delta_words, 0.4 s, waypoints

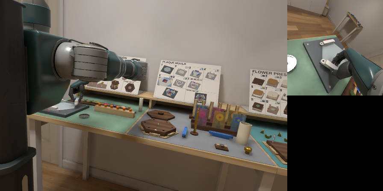R -377 272 987, -1 100 1, -96 -1 -27, 12, tips 15 32 125, 24 59 126, 6 59 126, -10 43 56, -22 41 51. Base. Camera 334, 2 20 98, 99 -10 0

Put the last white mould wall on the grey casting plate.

R left 1 down 22 near 1 tipnear 1 ccw 2 tipleft 1 close 12t500510497i499496499m500494497r500500500l500500500 B500500500
